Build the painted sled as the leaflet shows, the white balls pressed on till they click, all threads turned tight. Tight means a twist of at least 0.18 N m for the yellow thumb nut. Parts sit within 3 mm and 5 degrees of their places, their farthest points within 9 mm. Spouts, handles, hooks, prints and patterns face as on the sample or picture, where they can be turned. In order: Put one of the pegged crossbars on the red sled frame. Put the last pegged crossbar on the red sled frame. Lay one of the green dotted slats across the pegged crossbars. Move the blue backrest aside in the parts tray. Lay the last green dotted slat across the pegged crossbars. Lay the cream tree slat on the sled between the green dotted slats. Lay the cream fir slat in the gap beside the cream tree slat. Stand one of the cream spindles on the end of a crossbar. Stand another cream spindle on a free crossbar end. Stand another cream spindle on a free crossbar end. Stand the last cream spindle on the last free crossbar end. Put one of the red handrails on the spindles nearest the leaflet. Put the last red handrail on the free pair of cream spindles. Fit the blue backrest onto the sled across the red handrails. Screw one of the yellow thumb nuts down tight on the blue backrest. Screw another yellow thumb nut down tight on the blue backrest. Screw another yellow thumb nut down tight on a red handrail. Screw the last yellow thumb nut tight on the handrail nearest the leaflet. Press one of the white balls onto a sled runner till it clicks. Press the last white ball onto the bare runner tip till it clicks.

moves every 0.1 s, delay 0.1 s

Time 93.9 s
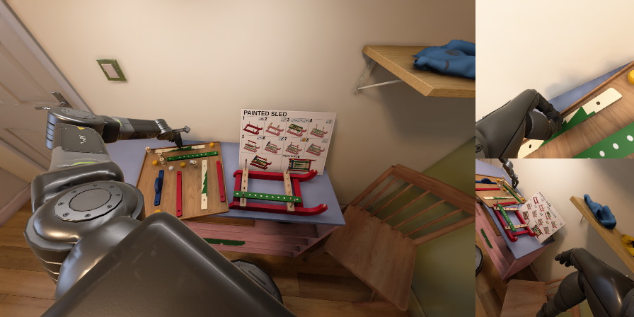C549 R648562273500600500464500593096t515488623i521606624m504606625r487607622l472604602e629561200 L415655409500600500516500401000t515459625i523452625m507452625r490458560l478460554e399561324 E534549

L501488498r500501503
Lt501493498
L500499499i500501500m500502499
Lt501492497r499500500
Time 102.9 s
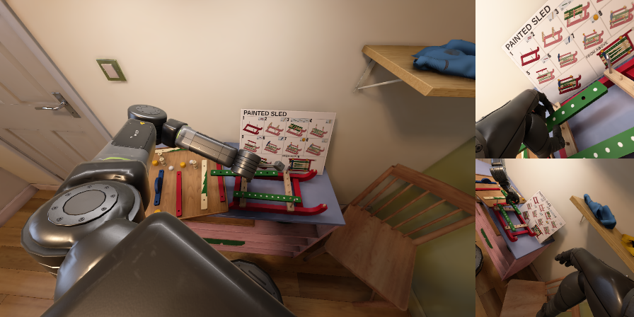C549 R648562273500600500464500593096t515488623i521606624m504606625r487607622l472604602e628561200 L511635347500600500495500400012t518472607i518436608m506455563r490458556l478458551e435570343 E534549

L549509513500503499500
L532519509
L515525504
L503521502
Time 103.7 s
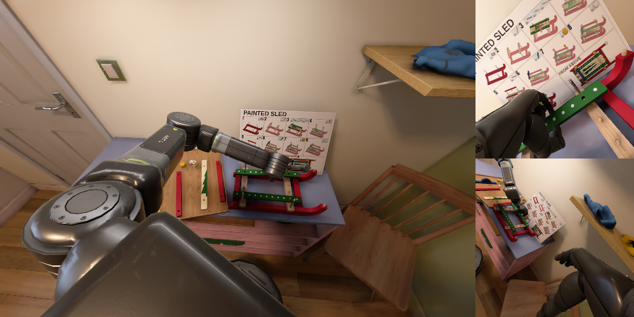C549 R648562273500600500464500593096t515488623i521606624m504606625r487607622l472604602e628561200 L533646353501600500491500400012t518472607i518436608m506455563r490458556l478458551e455577343 E534549

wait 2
L498499500
hold
L498500500
L497500500
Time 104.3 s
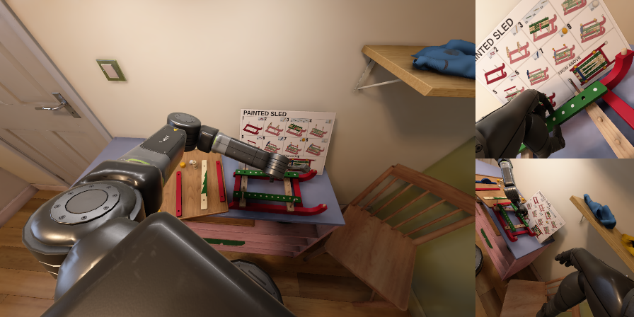C549 R648562273500600500464500593096t515488623i521606624m504606625r487607622l472604602e628561200 L533646353501600500491500400012t518472607i518436608m506455563r490458556l478458551e455577343 E534549

hold
hold
hold
L499500500500501501500
L499501501500502502500
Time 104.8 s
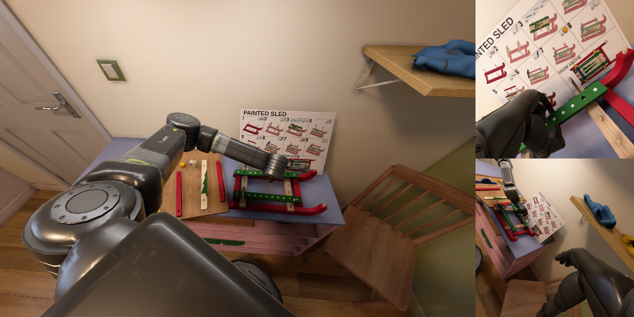C549 R648562273500600500464500593096t515488623i521606624m504606625r487607622l472604602e628561200 L533646353501600500491500400012t518472607i518436608m506455563r490458556l478458551e455577343 E534549

L500501500500502502500
L499501500
hold
hold
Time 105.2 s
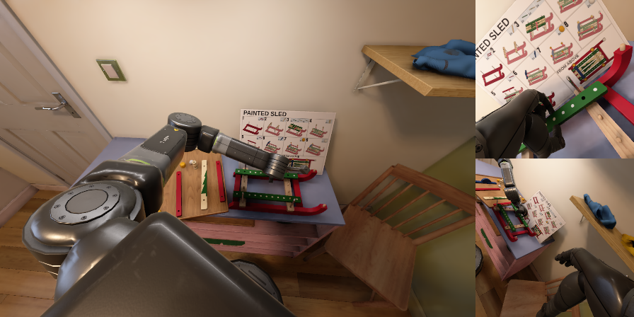C549 R648562273500600500464500593096t515488623i521606624m504606625r487607622l472604602e628561200 L533647353498600500489500401012t518472607i518436608m506455563r490458556l478458551e456577343 E534549

L499499499
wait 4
L499499500
hold
L500499500
hold
hold
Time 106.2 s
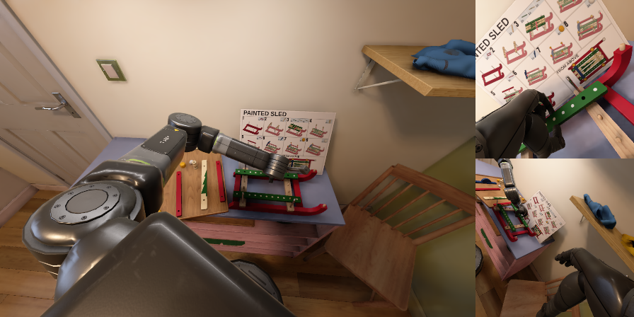C549 R648562273500600500464500593096t515488623i521606624m504606625r487607622l472604602e628561200 L533647353499600500489500401012t518472607i518436608m506455563r490458556l478458551e456577343 E534549

hold
L499499499
L499500499500499499500
hold
L499500500
L499501500
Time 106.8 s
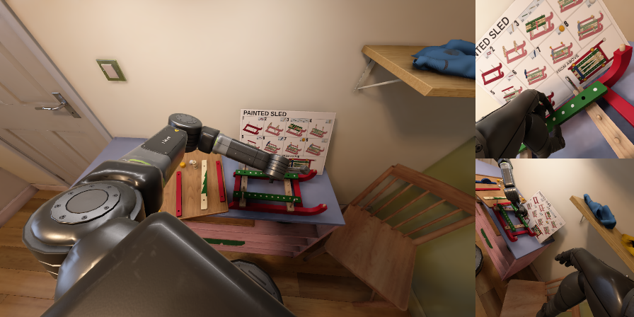C549 R648562273500600500464500593096t515488623i521606624m504606625r487607622l472604602e628561200 L533647353499600500490500401012t518472607i518436608m506455563r490458556l478458551e456578343 E534549

L499502499
L499502499
L499502500
L499507500
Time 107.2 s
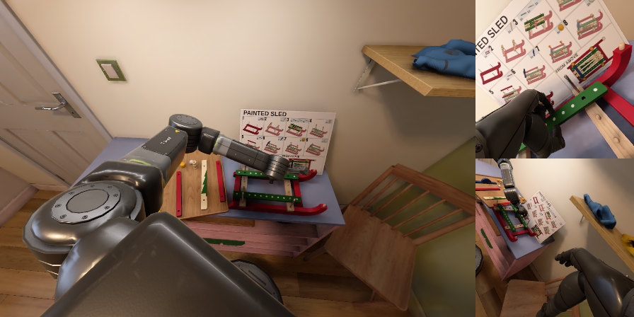C549 R648562273500600500464500593096t515488623i521606624m504606625r487607622l472604602e628561200 L534648352499600500490500401012t518472607i518436608m506455563r490458556l478458551e456578343 E534549

L499511500e504502499
L498508500
hold
hold
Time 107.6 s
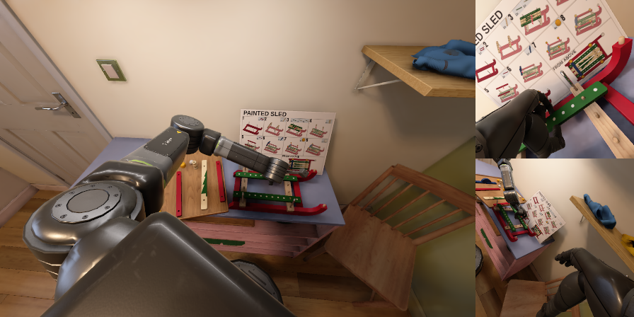C549 R648562273500600500464500593096t515488623i521606624m504606625r487607622l472604602e628561200 L534652353499600500490500401012t518472607i518436608m506455563r490458556l478458551e457579343 E534549

Lt499496498i501506497r500499500
L499499500t500499499i500502499
L499498500t500501500i500499500r500501500
L499497500t500502500r500501500
Lt500503500i500498500
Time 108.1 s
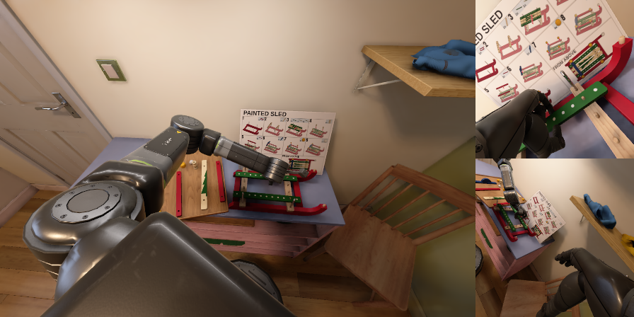C549 R648562273500600500464500593096t515488623i521606624m504606625r487607622l472604602e628561200 L534652353499600500490500401012t518472607i518435608m506455563r490458556l478458551e457579343 E534549

Lt500503500i500498500
Lt499505500i499494500m500501502r500500501l500501501
Lt499503500i499495500m500501505r500502503
Lm500502507r500501506l501502505
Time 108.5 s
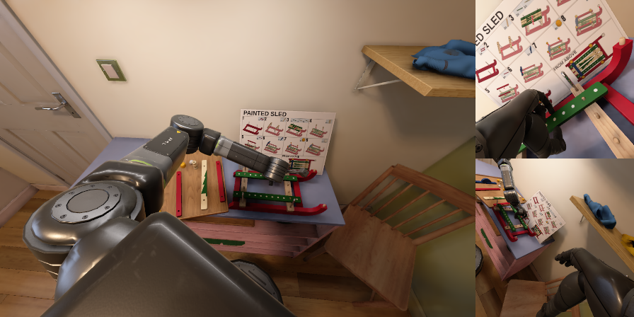C549 R648562273500600500464500593096t515488623i521606624m504606625r487607622l472604602e628561200 L534651353499600500490500401018t518476607i518432608m506455563r490459556l478458551e457579343 E534549

L499495499m500501507r500501504l501501504
L499487499m500500506r500500503
L495483497r500500502l501501503
L489486493r500500502
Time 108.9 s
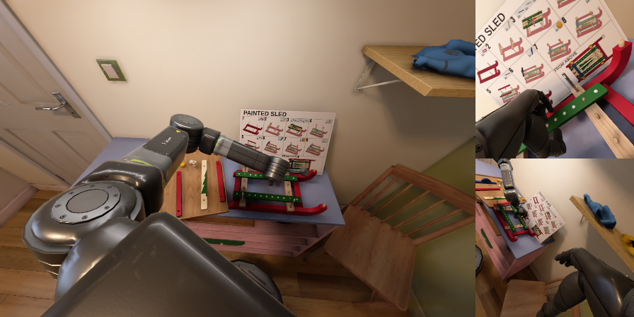C549 R648562273500600500464500593096t515488623i521606624m504606625r487607622l472604602e628561200 L534649352499600500490500401020t517478607i517428608m506457572r490460562l479460555e456578343 E534549

L486492489m500500501r500500502l500501503
L484498488r500500502l500500502
L487503490r500500502
L493507495r500500502
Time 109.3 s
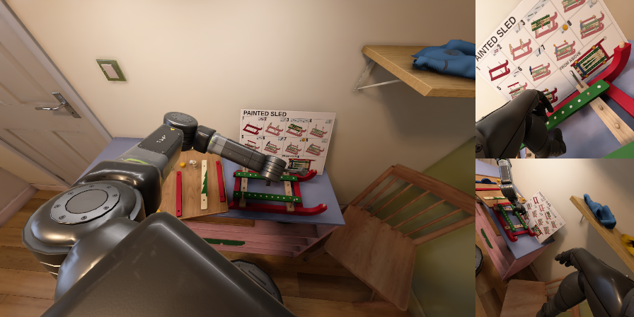C549 R648562273500600500464500593096t515488623i521606624m504606625r487607622l472604602e628561200 L529646349499600500490500401020t517478607i517428608m506456574r490460564l479461558e452577343 E534549

L498508499l500500501
L499508500
L499506500
L499503499
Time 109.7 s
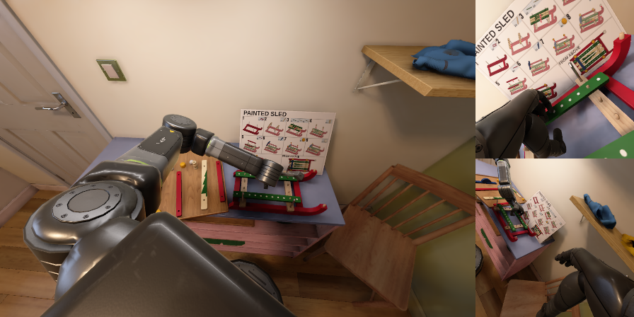C549 R648562273500600500464500593096t515488623i521606624m504606625r487607622l472604602e628561200 L527649348499600500490500401020t517478607i517428608m506457574r490460566l479461560e451579343 E534549

L499502499
hold
hold
Li500500501
hold
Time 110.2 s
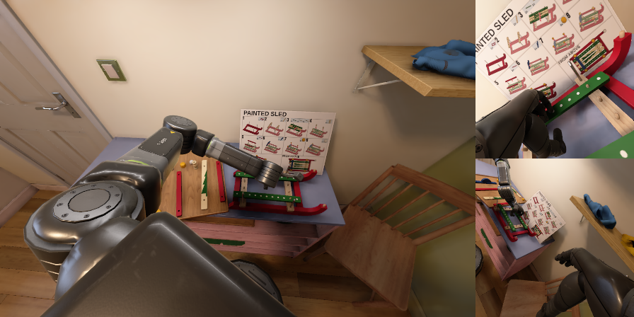C549 R648562273500600500464500593096t515488623i521606624m504606625r487607622l472604602e628561200 L528650348499600500490500401020t517478607i517429607m506457574r490460566l478461560e452579343 E534549

L498500499
L495492498500502500500e497491503
L490483496500505500500e489487504
L476480492500511500500e470484502
L461486488499517500500
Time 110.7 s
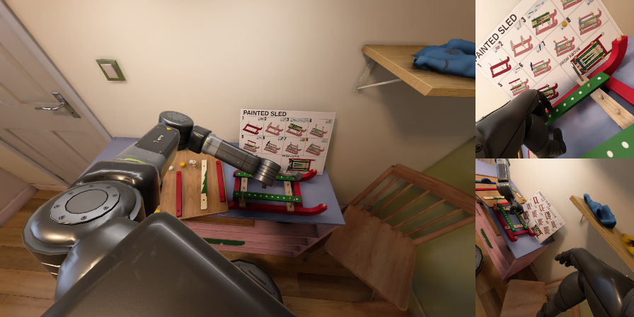C549 R648562273500600500464500593096t515488623i521606624m504606625r487607622l472604602e628561200 L525645347499600501485500401020t517478607i517429608m506457574r490460566l478461560e449576343 E534549

L449494485500524500500
L443500484500529500500
L442504487499531500500
L443505493499532500500
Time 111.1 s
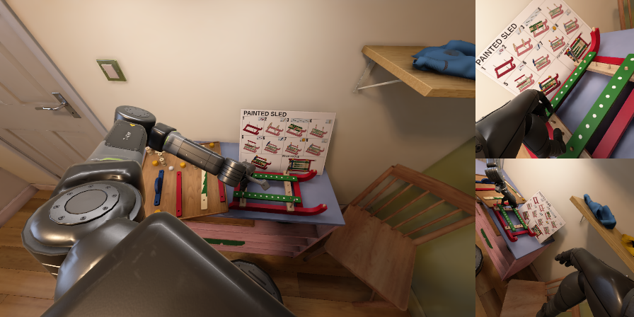C549 R648562273500600500464500593096t515488623i521606624m504606625r487607622l472604602e628561200 L504644341499600501451500413020t517478607i517429608m506457574r490460566l478461560e424569339 E534549

L445505501499531500500
L448504506499530500500
L459503510499524499500
L470502511500518499500
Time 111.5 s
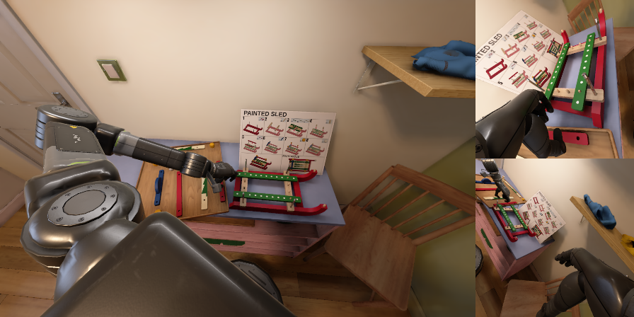C549 R648562273500600500464500593096t515488623i521606624m504606625r487607622l472604602e629561201 L483646341499600500419499442020t517478607i517429608m506457574r490460566l478461560e397559323 E534549

L477502511500515500500
L478502511500514500500
L478502511500513500500
L477503511500513500500
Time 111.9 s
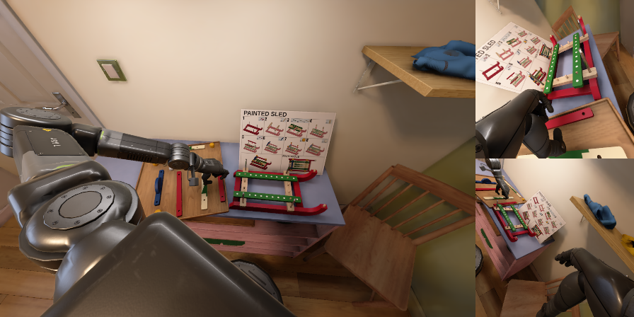C549 R648562273500600500464500593096t515488623i521606624m504606625r487607622l472604602e628561200 L472647346500600500408500460020t517478607i517429608m506457574r490460566l478461560e390556315 E534549

L477503512500513500500
L477503512500512500500
L478504511500512500500
L479508511500511500500
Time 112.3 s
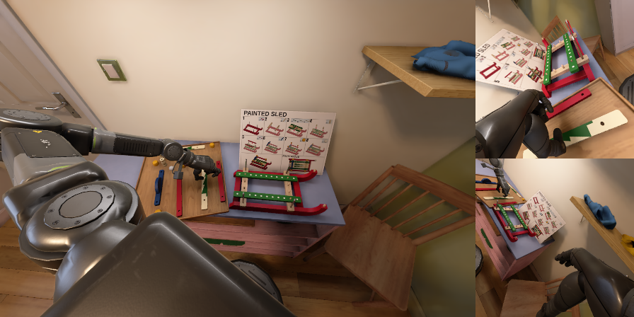C549 R648562273500600500464500593096t515488623i521606624m504606625r487607622l472604602e629561200 L463649351500600500403500476020t517478607i517429608m506457574r490460566l478461560e388555312 E534549

L482511510500509499500
L490511505
L497508502500502500500
L500505500
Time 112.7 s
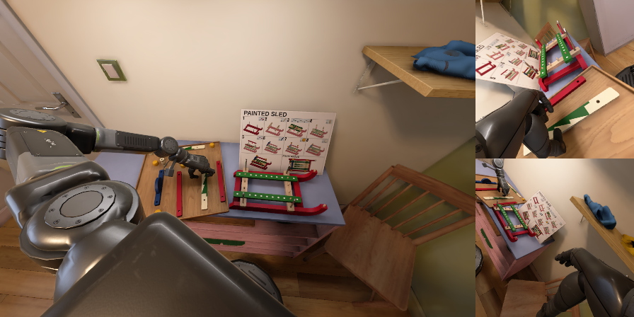C549 R648562273500600500464500593096t515488623i521606624m504606625r487607622l472604602e629561200 L457653354500600500401500486020t517478607i517429608m506457574r490460566l478461560e388555313 E534549

L501503499
hold
hold
hold
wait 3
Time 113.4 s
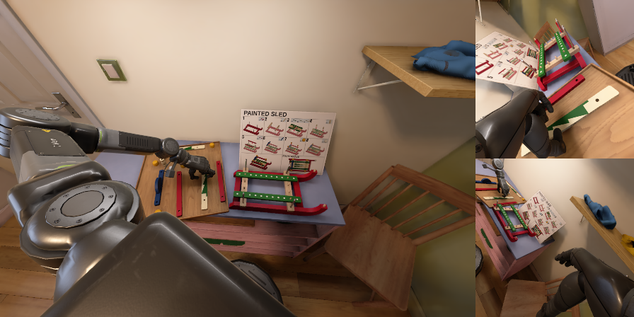C549 R648562273500600500464500593096t515488623i521606624m504606625r487607622l472604602e629561200 L457654354500600500401500486020t517478607i517429608m506457574r490460566l478461560e389556314 E534549

L501499500
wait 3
L501504500
L501509500
L500513500
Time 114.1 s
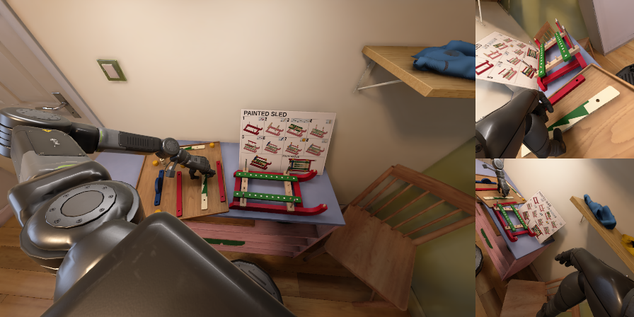C549 R648562273500600500464500593096t515488623i521606624m504606625r487607622l472604602e629561200 L457655354500600500401500486020t517478607i517429608m506457574r490460566l478461560e390556315 E534549

L500513500
L500514500
L500513500
L500511499
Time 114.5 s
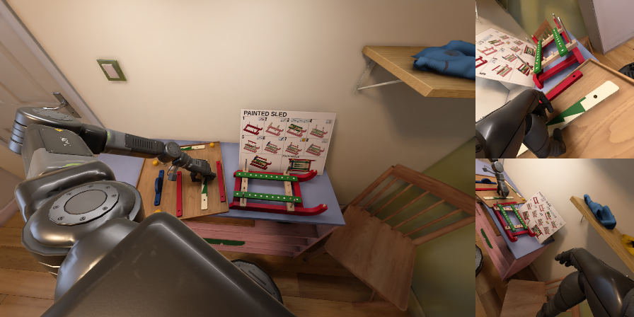C549 R648562273500600500464500593096t515488623i521606624m504606625r487607622l472604602e629561200 L457661354500600500401500486020t517478607i517429608m506457574r490460566l478461560e392558318 E534549

L500508500
L501504500
L501501500
hold
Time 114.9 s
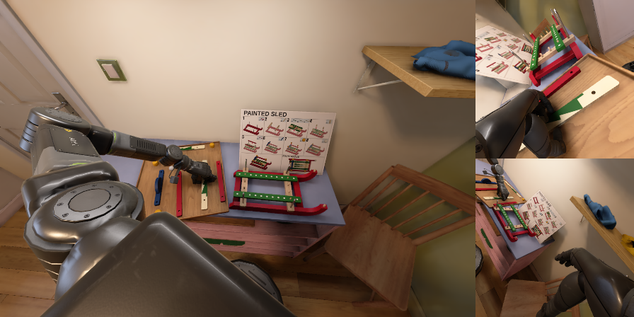C549 R648562273500600500464500593096t515488623i521606624m504606625r487607622l472604602e629561200 L458664354500600500401500486020t517478607i517429608m506457574r490460566l478461560e394559320 E534549

hold
L499500499t500495500i500505500
hold
Li501505500
Li501505500
L500499500t501498500i501505500
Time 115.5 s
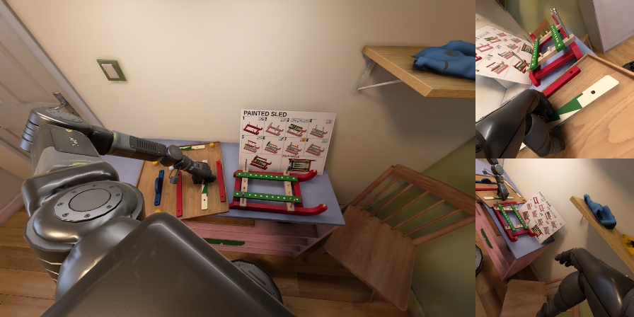C549 R648562273500600500464500593096t515488623i521606624m504606625r487607622l472604602e629561200 L457665354500600500401500486014t517473607i517434608m506457574r490460566l478461560e394559320 E534549

Lt500503500i500501500
Lt500500499i500501499m500500499r500500499l500500499
Lt500496498i500503498m500500497r500500497l501500497
Li500505498
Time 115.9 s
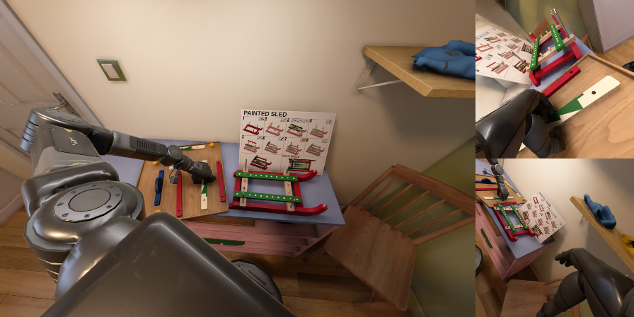C549 R648562273500600500464500593096t515488623i521606624m504606625r487607622l472604602e629561200 L457664354500600500401500486014t517475607i518436608m506457574r490460566l478461560e394559320 E534549

Li501505498m500500497r500500497l501499497
L500500500t500495498i501507497m500500497r500500497l501499497
Lm500500497
Lm500500497r500500497l500500498
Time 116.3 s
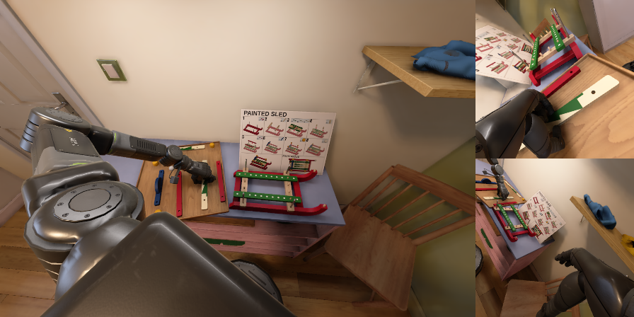C549 R648562273500600500464500593096t515488623i521606624m504606625r487607622l472604602e629561200 L457665354500600500401500486011t517472606i518436607m507456570r490460562l479461556e394559320 E534549

Lt500495498i501507498m500500497r500500497l500500498
hold
Lm500500497r500499498l500499498
L500499499
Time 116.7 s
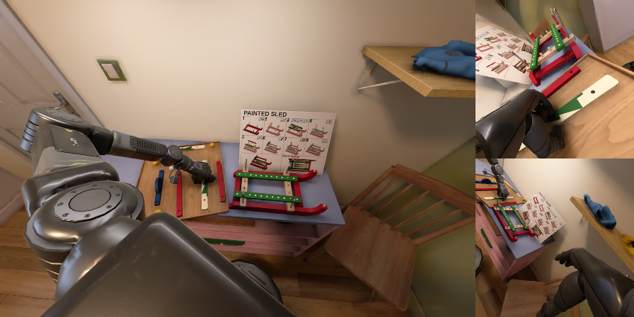C549 R648562273500600500464500593096t515488623i521606624m504606625r487607622l472604602e629561200 L457665354500600500401500486011t517472607i518436608m507456566r490460559l479460553e394559320 E534549

L500490499
L500478500i501508497m500499498r500499499l500499499
L501464500
L503453499500503500500
